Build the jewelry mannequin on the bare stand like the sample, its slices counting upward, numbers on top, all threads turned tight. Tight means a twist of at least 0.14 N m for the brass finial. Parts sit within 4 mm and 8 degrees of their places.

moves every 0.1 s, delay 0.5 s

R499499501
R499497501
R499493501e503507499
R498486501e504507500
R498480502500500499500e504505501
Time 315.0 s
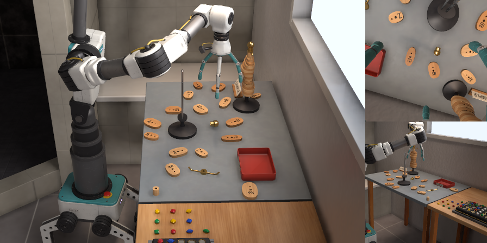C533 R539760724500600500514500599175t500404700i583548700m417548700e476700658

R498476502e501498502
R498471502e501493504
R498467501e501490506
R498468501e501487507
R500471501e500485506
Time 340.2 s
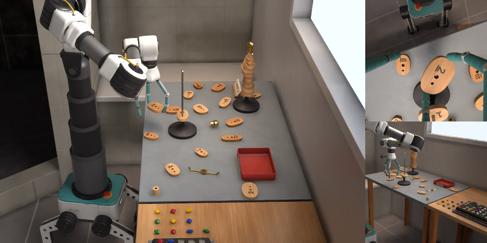C533 R470791733501600500577500564098t500438700i545524700m454526700e456709643

R516433499500522500500
R521446496500518500500
R527461493500515500500
R533480492500512501500
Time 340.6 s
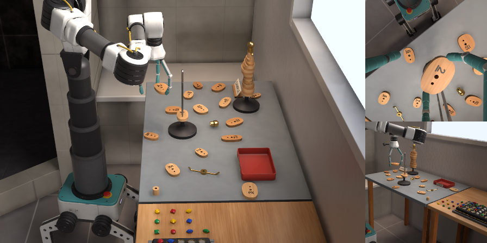C533 R475766732501600500593499537098t500438700i545524700m454526700e460696642

R537494491500509500500
R531504493500506500500
R522507496
R511505499
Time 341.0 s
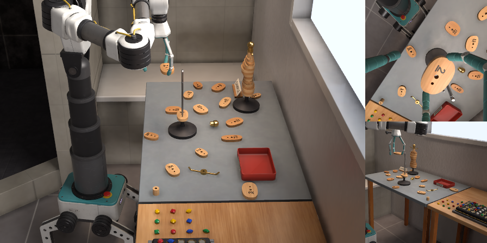C533 R481743731501600500599499511098t500438700i545524700m454526700e463682642

R504501500
hold
R499499501
hold
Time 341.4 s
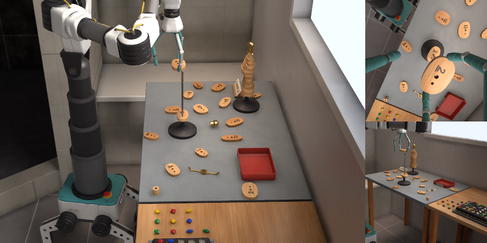C533 R494739728499600501600501498098t500438700i545524700m454526700e463681643

hold
hold
R499499502
hold
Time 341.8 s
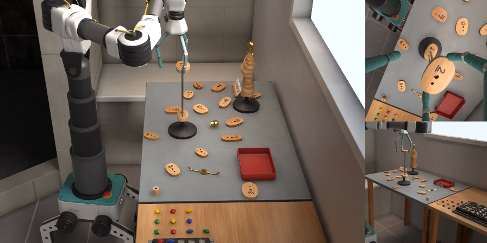C533 R496740727500600501600500498098t500438700i545524700m454526700e463681643

hold
R499500502
R499502502
R498504501
R499504501
R499504501
R499504501
R499505502
R499505502
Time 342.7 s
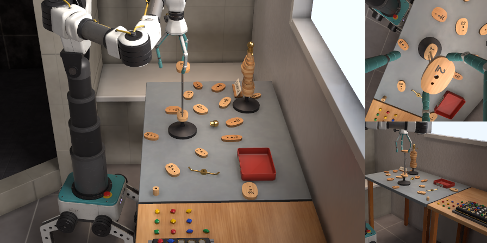C533 R496741727500600501600500498098t500438700i545524700m454526700e463682643

R499505502
R499504501
R499503501
R499499501
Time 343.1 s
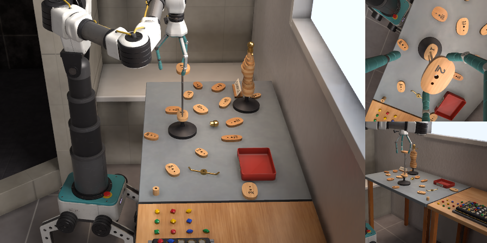C533 R496743727500600501600500498098t500438700i545524700m454526700e463683643

hold
hold
hold
hold
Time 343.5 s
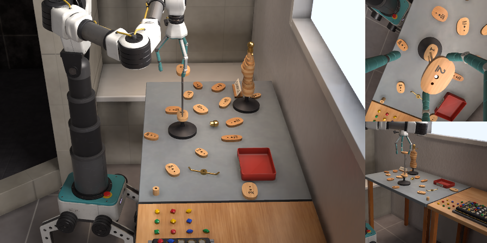C533 R496744727500600501600500498098t500438700i545524700m454526700e463683643

hold
R499497501
R499495501
hold
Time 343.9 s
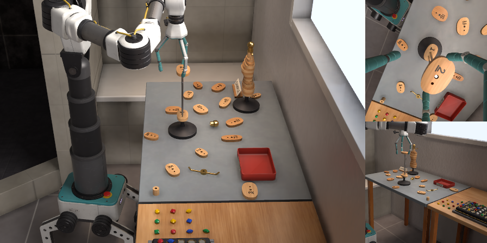C533 R496744727500600501600500498098t500438700i545524700m454526700e463683643

R499498501
R499501501
R499503501
R499503501
hold
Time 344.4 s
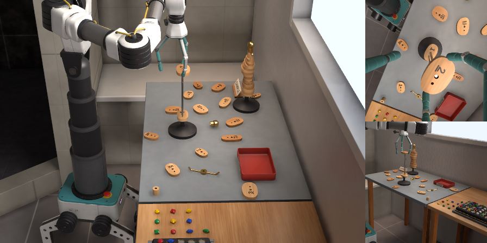C533 R496743727500600501600500498098t500438700i545524700m454526700e463683643

hold
hold
R499505502
R499511502
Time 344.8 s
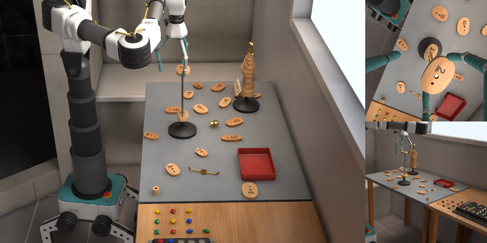C533 R496744727500600501600500498098t500438700i545524700m454526700e463683643

R498519502
R499524501
R498527501
R499528501499500499500
R498533501499500495500
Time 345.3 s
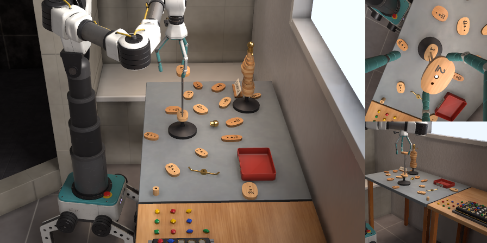C533 R496745727500600501600500498098t500438700i545524700m454526700e463684642

R496539501499500490500
R494543501500500485500
R494544501500500483500
R495544502500500486500e483529492
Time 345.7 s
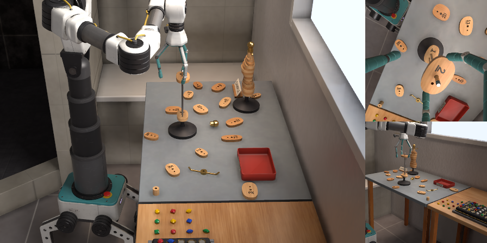C533 R496754727500600501600500498098t500438700i545524700m454526700e462690642

R497544502500500491500
R498544502
R499544501
R499539501
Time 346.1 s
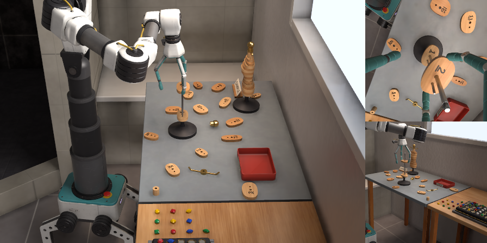C533 R496766727509600500600491498098t500438700i545524700m454526700e459697641

R499532501
R499522501
R499513501
hold
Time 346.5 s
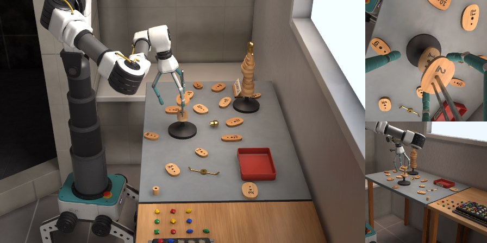C533 R496782727522598500598478498098t500438700i545525700m454527700e455707640

R499501501
hold
hold
Ri499500500m502499500
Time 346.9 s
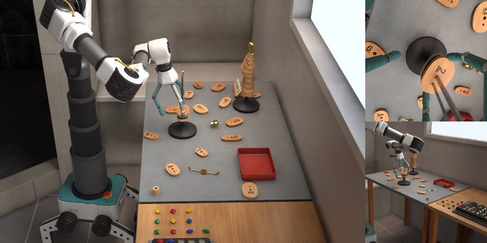C533 R496795727522598500598478498098t500438700i545525700m454527700e452714642

R498499501i500500501m500500501
Rt500499500i501500500m499501500
R497499501t500498500i500501500m499501500
Rt500497500i501501499m499501499
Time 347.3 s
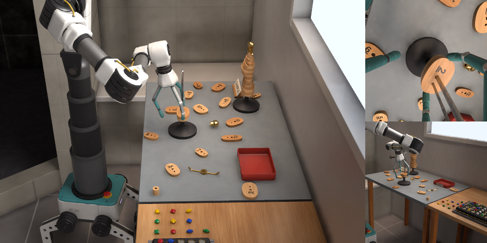C533 R496796727522597500597478498098t500438700i545525700m454527700e452714642

R497499501i501501500m499501500e499496497
R493497501t500499500i501501500
R487494501t500502500i503502500m497502500
R477490498t500503500i506504500m496502500
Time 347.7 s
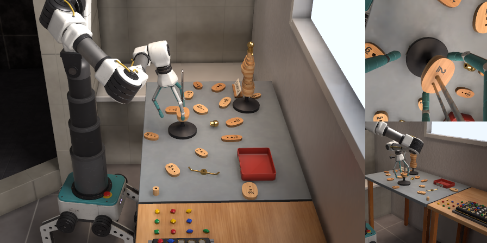C533 R496796727522598500597478498101t500438700i547525700m452527700e452715641

R469486493500500501500i505504500
R468483484500500502500
R474481475500500503500
R486481464500500504500e473475467
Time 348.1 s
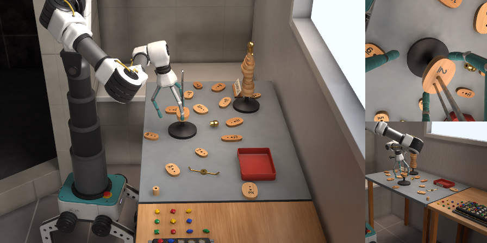C533 R494796727522597500597478498105t500436700i548527700m450528700e451714641

R498482455500500504500e469469465
R511484447499500505500
R521486443500500506500
R531489442500500506500
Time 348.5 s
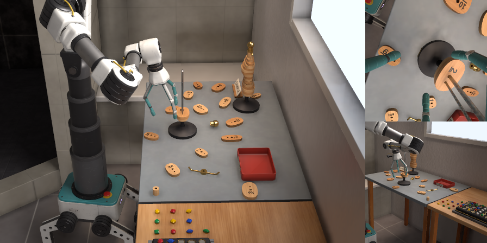C533 R486792725521598500598479498110t500438700i553530700m447530700e448713637

R539492445500500506500
R546495450499500506500
R552498456499500506500e510485502
R557500462499500505500
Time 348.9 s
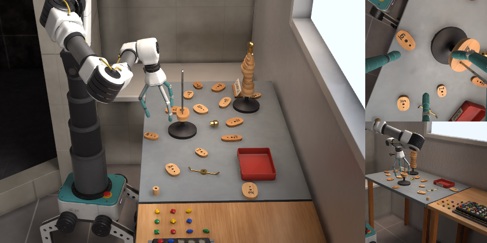C533 R483786710517599500599483498110t500438700i553531700m447530700e438704626

R559502465500500505500
R560503467500500504500
R560503468500500504500
R559503467
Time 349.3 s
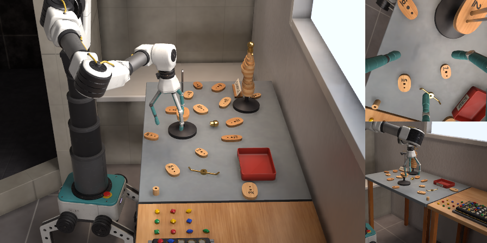C533 R495784689509600500600491498110t500438700i553531700m447530700e431696620

R557502467499500501500
R549501467e527500522
R540499470e522498519
R528497477
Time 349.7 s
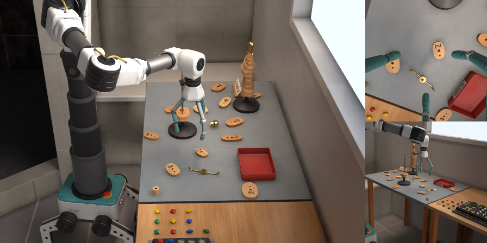C533 R518785674501600500600499498110t500438700i553531700m447530700e443694626

R517497484
R508498492
hold
hold
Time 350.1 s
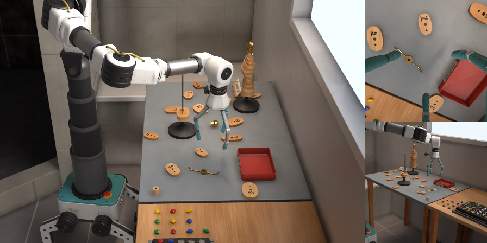C533 R535786664499600500600501498110t500438700i553531700m447530700e451694633

hold
hold
Rt500523500i480489500m520489500
Rt500519501i483490501m517490501
